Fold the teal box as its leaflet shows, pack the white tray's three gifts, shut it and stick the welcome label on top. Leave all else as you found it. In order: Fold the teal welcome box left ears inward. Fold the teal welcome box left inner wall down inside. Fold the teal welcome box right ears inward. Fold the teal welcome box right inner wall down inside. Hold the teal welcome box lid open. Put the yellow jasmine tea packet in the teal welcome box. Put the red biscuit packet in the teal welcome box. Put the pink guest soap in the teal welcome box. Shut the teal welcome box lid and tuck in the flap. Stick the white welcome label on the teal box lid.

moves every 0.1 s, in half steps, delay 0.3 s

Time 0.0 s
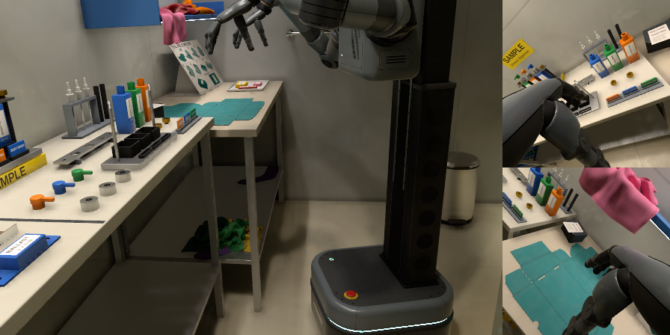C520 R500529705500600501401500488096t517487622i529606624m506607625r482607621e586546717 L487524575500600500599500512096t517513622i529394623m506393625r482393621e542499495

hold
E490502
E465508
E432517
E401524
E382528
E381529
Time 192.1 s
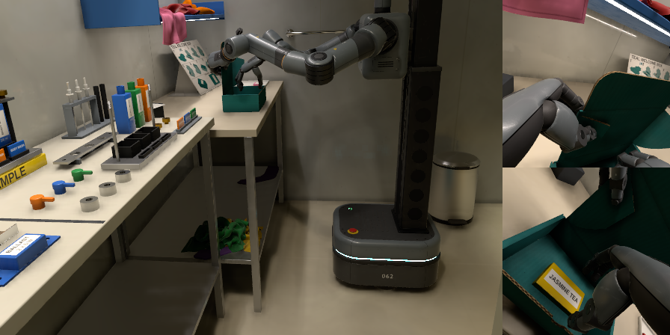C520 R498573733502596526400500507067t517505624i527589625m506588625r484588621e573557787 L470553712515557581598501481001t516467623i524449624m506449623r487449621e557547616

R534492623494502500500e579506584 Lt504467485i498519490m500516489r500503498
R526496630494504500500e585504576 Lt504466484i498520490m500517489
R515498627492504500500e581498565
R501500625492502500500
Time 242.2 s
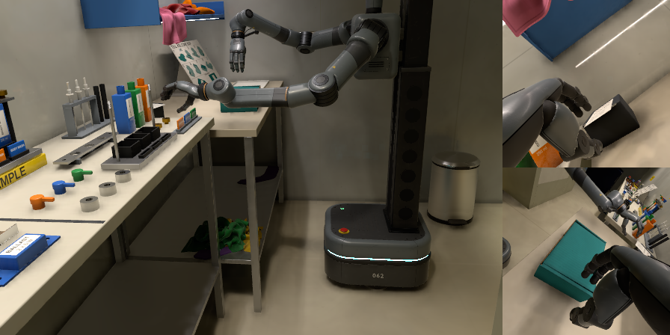C520 R486560772501600509484509402052t517512623i527581625m506581624r484581621e568539809 L426577653431568524564573477050t517487623i527420625m506420625r484420621e559565616

hold
Lt500498500i500501500m500501500r500501500
L490502503t500494500i500505500m500505500r500505500
L483500507
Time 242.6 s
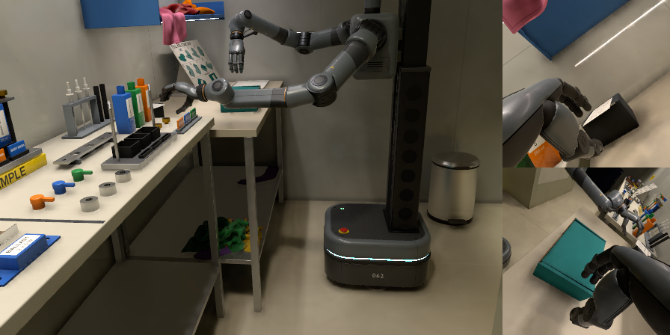C520 R486560772501600509484509402052t517512623i527581625m506581624r484581621e567539809 L425578653431568524564573477050t517487623i527420625m506420625r484420621e559565616

L470500511500498500500i499506500m500505500r500505500
L457502518t500496500i499506500m500505500r500505500
L453504519i499506500m500505500r500505500
L457502516t500496500i499506500m500505500r500505500
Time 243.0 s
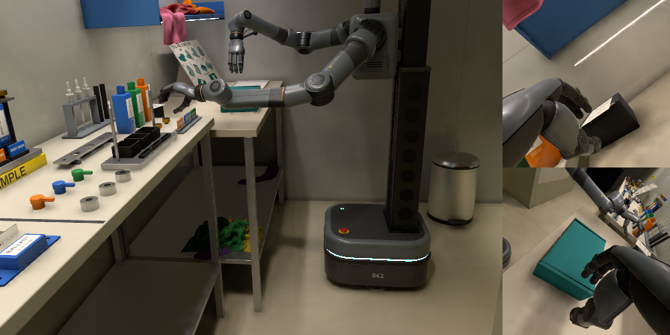C520 R485560772501600509484509402052t517512623i527581625m506581624r484581621e567539809 L423578654431568524565573477041t517482624i526424625m506424625r485424621e558564617

L466500513t500496500i499507500m500506500r500505500
L476498510t500496500i499507500m500506500r500505500
L485498505t500496500i499507500m500506500r500505500
L492498502500498500500t500496500i499507500m500506500r500505500
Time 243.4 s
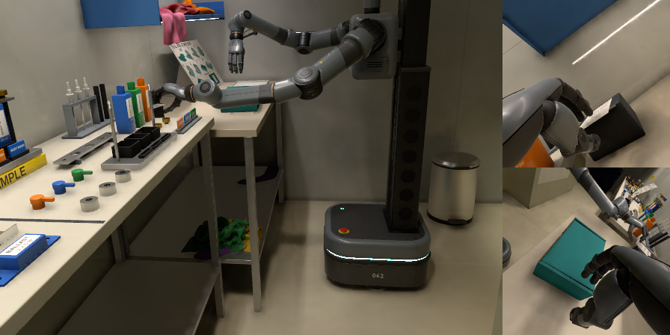C520 R485560772501600509484509402052t517512623i527581625m506581624r484581621e567539809 L413579658431569524565573478030t517478624i525432625m506430625r485430621e549560626

L496498501t500496500i499507500m500506500r500505500
Lt500496500i499507499m500506500r500505500
Lt500495500i499507499m500506500r500505500
Lt500495500m500506500r500505500
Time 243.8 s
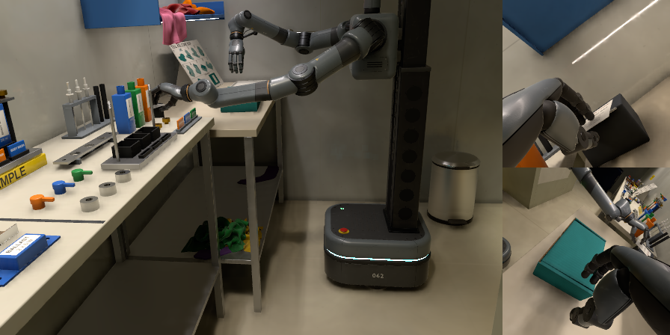C520 R485560772501600509484509402052t517512623i527581625m506581624r484581621e567539809 L410579659431569524565573478018t517473624i525440625m506438625r486437621e545557631

Lt500495500m500506500r500505500
Lt500494500i500500499r500505500
Lt500495499i500503499m500502499r501507500
Lt500492498i500504499m500503498r501508500
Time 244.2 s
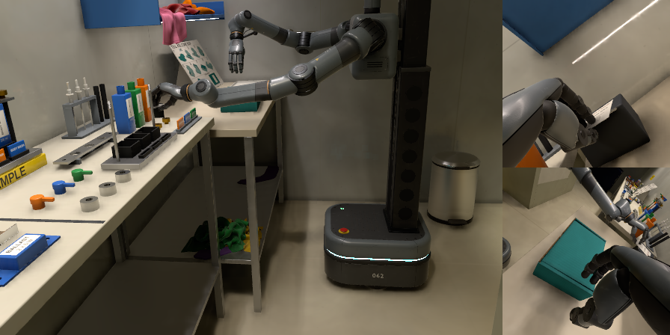C520 R485560772501600509484509402052t517512623i527581625m506581624r484581621e567539809 L410579659431568524565573478008t517470624i524446625m506445625r487443621e545557631

L498498501
L498488501t500492498i500505499m500505498r500502499
L496472501499500498500m500503499r500503499
L494452502t501492498i500505499r500504498
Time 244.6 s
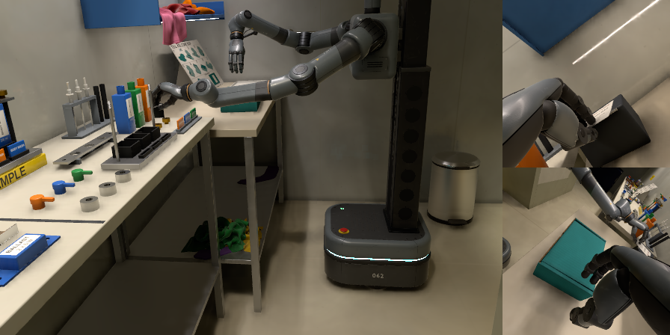C520 R485560772501600509484509402052t517512623i527581625m506581624r484581621e567539809 L410578659431568523565573478005t517468624i524448625m506445625r487450622e545557631

L490438503499500498500t501492498i500506498m500502500
L487432504t501492497i499507497m500503499
L489430505t501492497i499507497
L497436503t501490497i499507497m500504498
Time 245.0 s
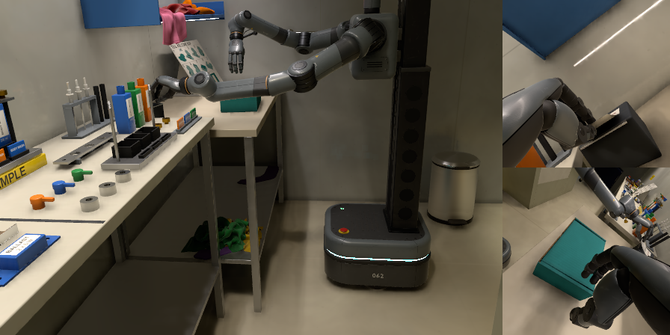C520 R485560772501600509484509402052t517512623i527581625m506581624r484581621e567539809 L409571659432569523565572478000t517463623i524450625m506448624r487453621e544554629

L516446497i499508497
L539454492499500498500t501489497
L565468494t501488496i499510496m500504498
L584480499499502498500t502486495m500505498
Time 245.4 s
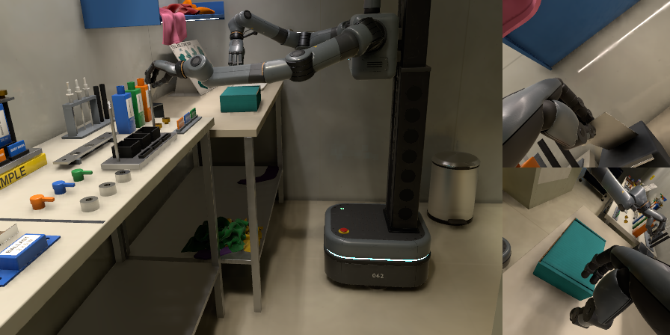C520 R485560772501600509484509402052t517512623i527581625m506581624r484581621e567539809 L407557660432570523566572478000t517463623i524451624m506449625r488454620e542545626

L593490502499500496500
R500500500 L595492508499500496500t502484494i499511495
L588496527499498496500e551514457
L578498549499496496500t502483493i499513494m500506497r500501500
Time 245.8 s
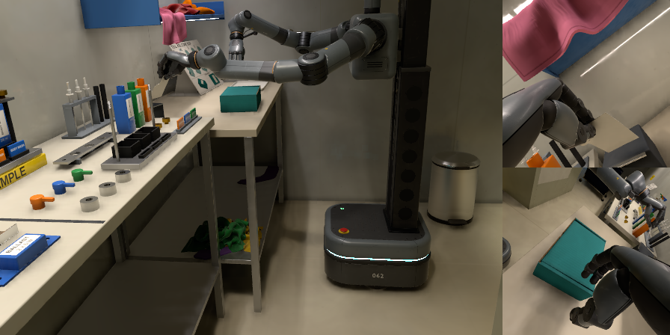C520 R485560772501600509484509402052t517512623i527581625m506581624r484581621e567539809 L423551659433571522567571477000t517463623i524451624m506449625r488454620e551546612

L569498573497494497500t503482493
L560500590496492495500
L556500598494492495500t503480493i499514494m500507497
L556500600495492497500t503479491i499515493r500501499e476522537
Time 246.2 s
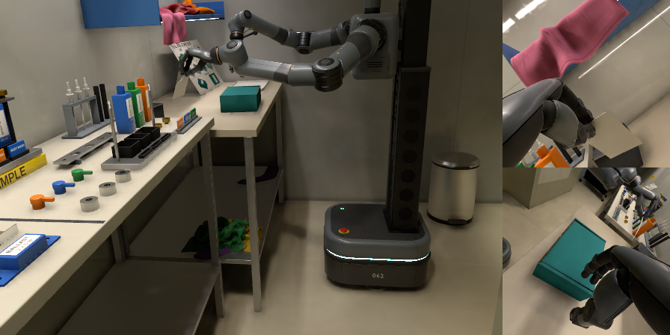C520 R485560772501600509484509402052t517512623i527581625m506581624r484581621e567539809 L441550666434572520569569478000t517462623i524452624m506449625r488454620e562550603

L558500597497490497500e471520542
L557498595495490497500t504477490i499516492m500508496e468520552
L555498596494492495500e465518561
L556500598494492495500t504476489i499517491e463516570
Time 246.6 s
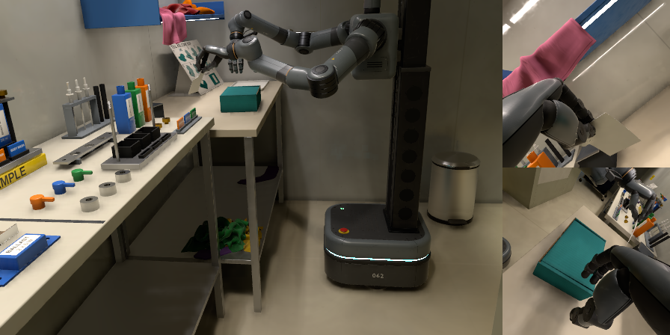C520 R485560772501600509484509402052t517512623i527581625m506581624r484581621e567539809 L454549687435574513572567481000t516462623i524452624m506449625r488455620e559556609

L556500598495490497500t504475489i499518491m500509495e463514576
L555498596497490497500t504474488e465508582
L557498595497490497500t505473488i498519490r500501500e467504588
L557500595495490497500e471502595
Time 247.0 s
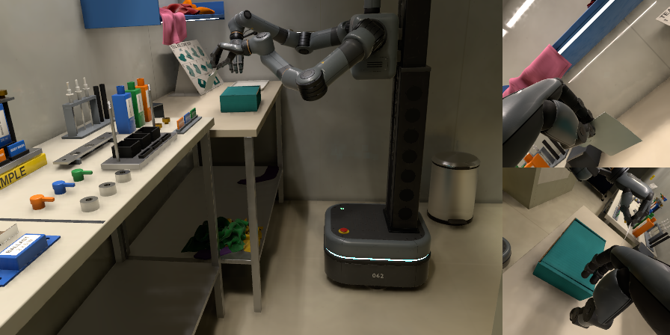C520 R485560772501600509484509402052t517512623i527581625m506581624r484581621e567539809 L466549707436576506575564484000t517462623i524452624m506449625r488456619e552561622

L553500588495492497500t505472487i498521490m500510495e478498591
L547498577497492497500t505471486i498521489e484494583
L534498554497494497500t505470485i498522488m500510494
L518500530
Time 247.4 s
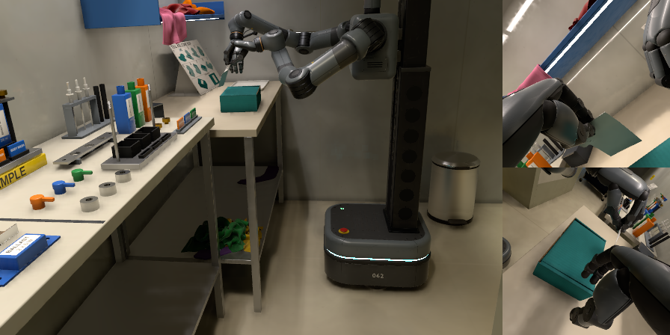C520 R485560772501600509484509402052t517512623i527581625m506581624r484581621e567539809 L478549728437578499577563488000t516462623i524452624m506449625r488456619e544562641

L505500511t506468484i498522488m500511494r500501499
hold
Lt506467483i498524487
Lt507466482m500512494
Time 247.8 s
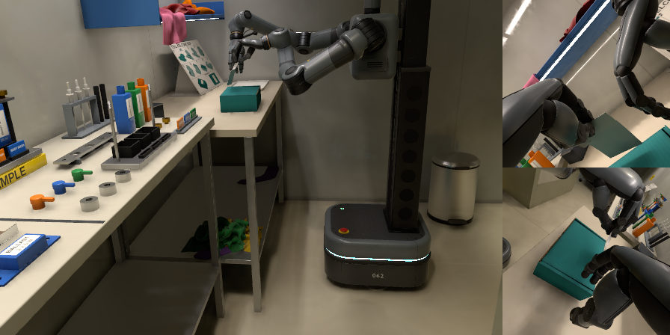C520 R485560772501600509484509402052t517512623i527581625m506581624r484581621e567539809 L484549738438579495579561490000t516461623i524452624m506449625r488456619e542561655

Lt507465481i498525486m500512493
hold
hold
L502504499503496501500
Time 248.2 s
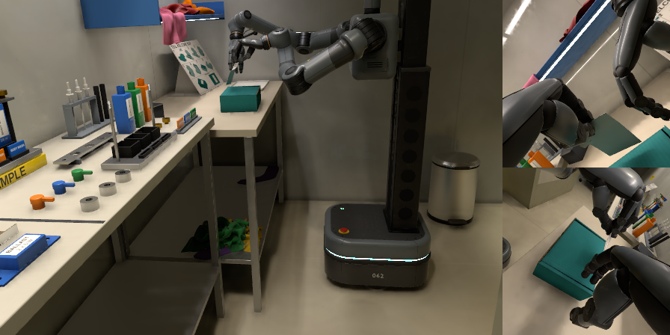C520 R485560772501600509484509402052t517512623i527581625m506581624r484581621e567539809 L484549738438579495579561490000t516461623i524452624m506449625r488457618e542561655

L504510499506488500500
L503516497509482501500
L503522497511478501500
L508526498509480501500
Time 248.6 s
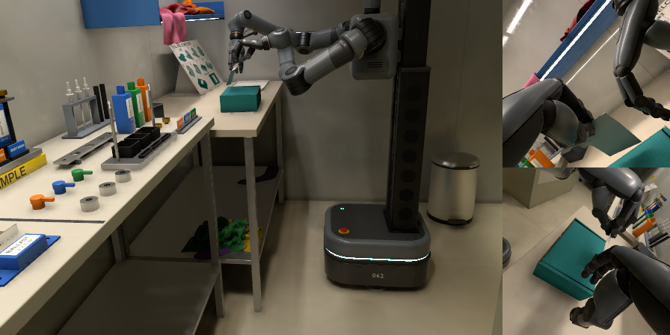C520 R485560772501600509484509402052t517512623i527581625m506581624r484581621e567539809 L484550738438578495579561493000t516461623i524452624m506449625r488457618e542561655

L510526497505488503500
L514526498503496503500
L518530497502498506500
L522532497500500508500i498525485
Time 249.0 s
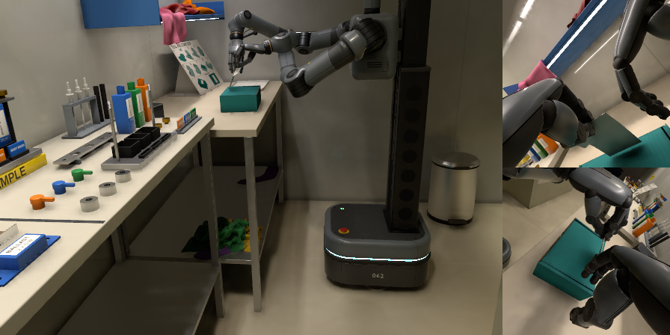C520 R485560772501600509484509402052t517512623i527581625m506581624r484581621e567539809 L485554737439578491578562508000t516461623i524452624m506449625r488457618e544564660

L524530497500500508500
L525530499500500508500e508510485
L527528498501500510500
L527528498501500510500
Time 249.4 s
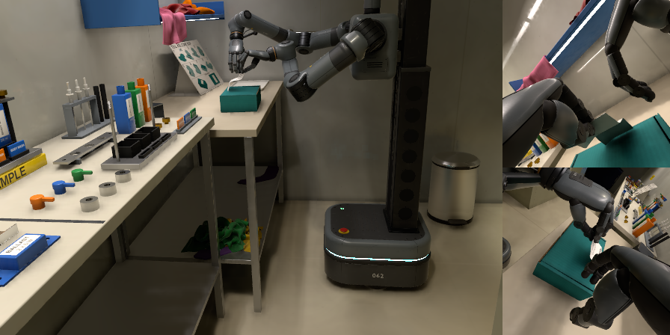C520 R485560772501600509484509402052t517512623i527581625m506581624r484581621e567539809 L489561736435575492575566510000t516461623i524452624m506449625r488457618e547568658

L525530499501500510500
L524530497501500510500
L522530497501500510500
L518526498500500508500
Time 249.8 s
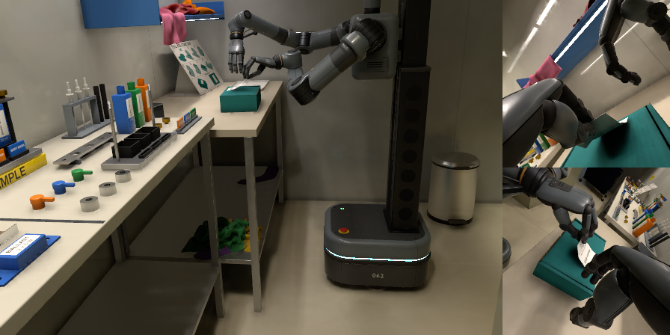C520 R485560772501600509484509402052t517512623i527581625m506581624r484581621e567539809 L495567736429570492570571510000t516461623i524452624m506449625r488457618e549571655

L512518498500500506500
L508514498
hold
L497506499t508465481i498526485r500504498
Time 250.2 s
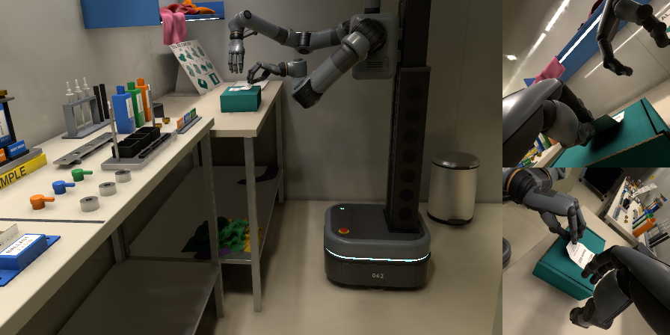C520 R485560772501600509484509402052t517512623i527581625m506581624r484581621e567539809 L499572736424565493564576511000t516461623i524452624m506448625r488457619e551573653

hold
hold
R497502490 L497504497
R495506476 L496504493
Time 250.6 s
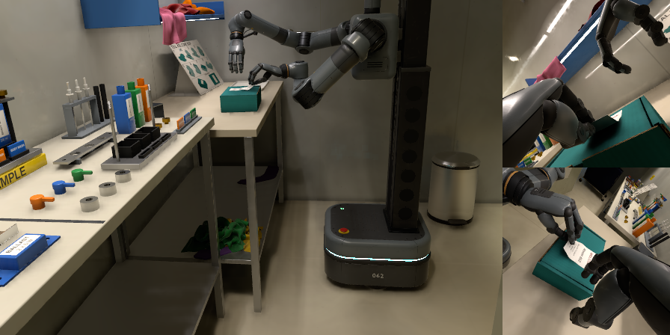C520 R485560772501600509484509402052t517512623i527581625m506581624r484581621e567539809 L500573736424564493564577511000t516461623i524452624m506449625r488455619e552574653

R490510455 L495504491
R484514436 L495504489
R484520428500502500500
R485524425
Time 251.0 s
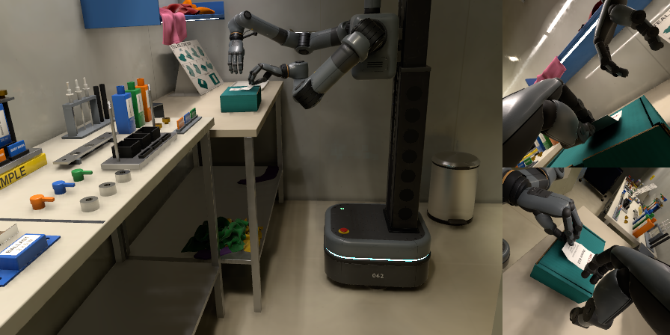C520 R485561769501600509484509402052t517512623i527581625m506581624r484581621e567539808 L500573735424564493564577510000t517461623i524452624m506449625r488456619e552574653

R491528430 Lm500512494r500505497
R494532439
R497534451
R499534463
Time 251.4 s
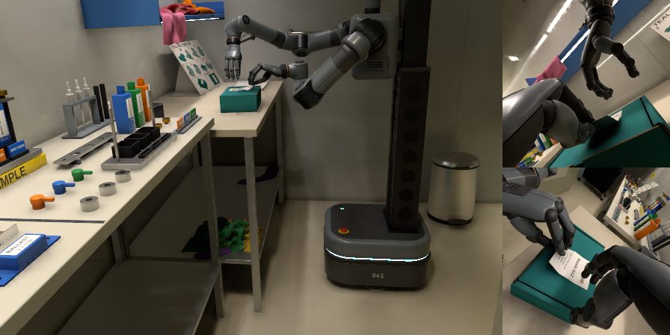C520 R481565753501600509483509402052t517512623i527581625m506581624r484581621e563541802 L500573734424564493564576510000t517461623i524452624m506449625r488456619e552574652

R500530479
R498526492
R499520498
R500514500499500498500 L497504497499498498500
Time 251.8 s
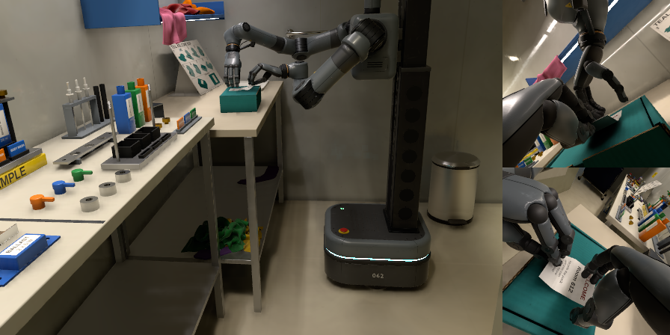C520 R481573744501600509483509402052t517512623i527581625m506581624r484581621e561544797 L500573734424564493564577510000t517461623i524452624m506449625r488456619e552574652

R501516502i500501500
Rm500501501
Rm500502501 Lt508466482m500511495
Ri500502500
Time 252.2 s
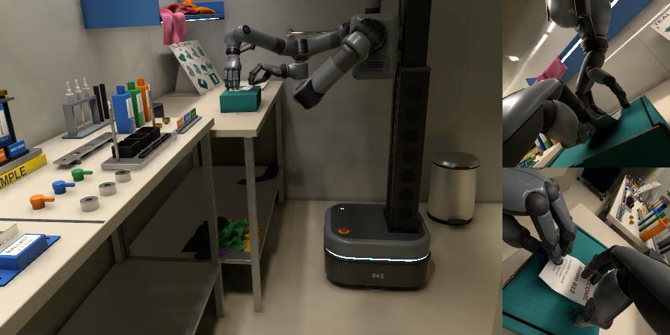C520 R481575743501600508483508402051t517512623i527580624m506580624r484581621e561546796 L500573734424564493563577511000t517461623i524452624m506449625r488456619e552574652

Lt507469485i498524486m500509495
Ri500503501 L495504497t503485495i499511495m500504498r500502499
Rm500503502 L493502498t499500500i500499500m500500499r500499500
L491500499t500501500m500499500
L491498497t500502500i500499500m500498500r500498500
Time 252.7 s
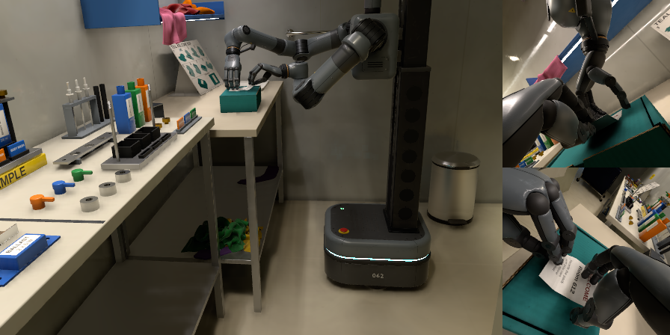C520 R481575743501600507483507402051t517512623i527580624m506580624r484581621e561546796 L500573734424564493563577511000t517462623i524452624m506449625r488456619e552574652

Ri500503500 L491498497i500498500m500497500r500498500
L493496498t500503499i500496500m500496500r500496500
Rm500503502 L497496499t499510500i501486501m500489500r499486502
Rm500504502 L499496498t499517500i502484500m500486500r498478502
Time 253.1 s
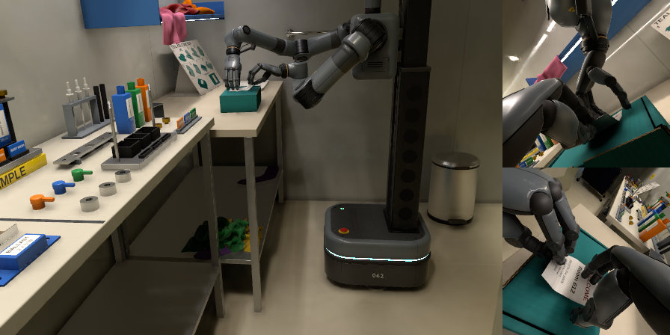C520 R481575743501600507483507402051t517512623i527580625m506580624r484581621e561546796 L499572734424565492564576511000t517464623i524450624m506448625r488454619e552574652

L501496497t499523500i502481500m500483500r498477501e495494497
L506496498t500527498i502481500m500482500r498479500
L510496499t499529497i502481500m500482500r499487500
Rm500505502 L517494501t499531495i502481500m500482500r498482500
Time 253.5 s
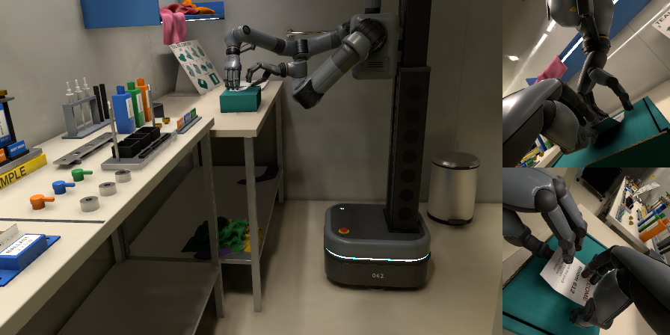C520 R481575743501600507483507402052t517512623i527581625m506580624r484581621e561546796 L499571734424565492564576511018t517473623i525439625m506438625r486441621e552574652

Ri500501500m500506502 L519494500t499528495
Ri500499500 L520498502t498525495r499490500e511512503
R497514503m500507502 L520500502t498523495e518518503
L521500500t497521494e518520503
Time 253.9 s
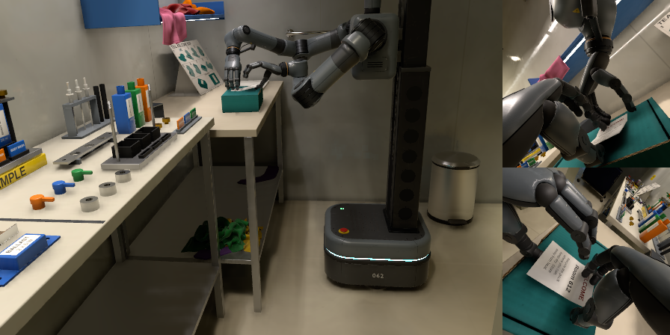C520 R481575743501600507484507402052t517512623i527583625m506579624r484581621e561546796 L500570733424564492563577511063t518495623i527416625m506415625r484418621e551573651

Rm500507502 L518502498t498516495e517518501
Ri500499500m500507502 L520500498t497513495e518518503
L522500497t498510496e518518503
L525500499t497508496e518518503
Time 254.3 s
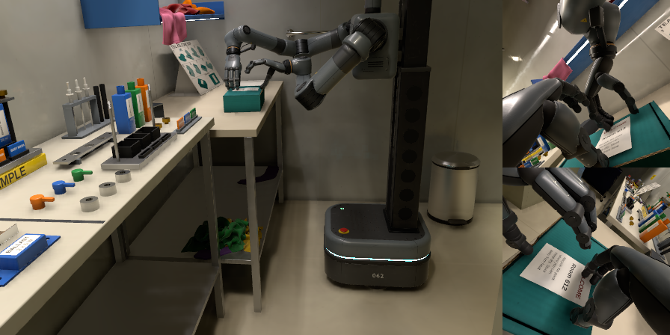C520 R481575743501600507484507402052t517512623i527582625m506580624r484581621e561546796 L504568733424564492563577511080t518506623i528409625m506409625r483409621e554576652

Rm500507502 L516496499t500490503e518516505
Rm500507502 L510496499t501486504e516514503
L504498499t501486504e511510503
L500500500t501491502
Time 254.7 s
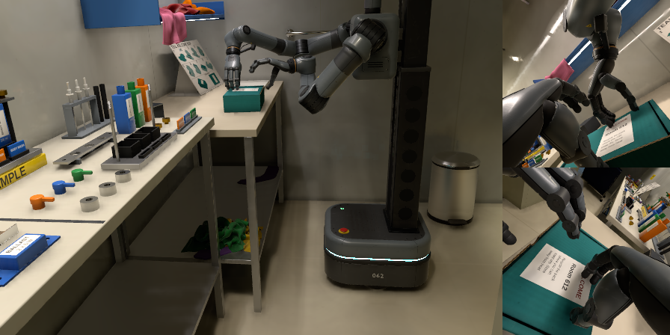C520 R481575743501600507483507402052t517512623i527581625m506581624r484581621e561546796 L509567732424565492564576511090t516515619i528409625m506409625r483409621e557579653

Rm500507502
Lt500498500
hold
Rm500508502
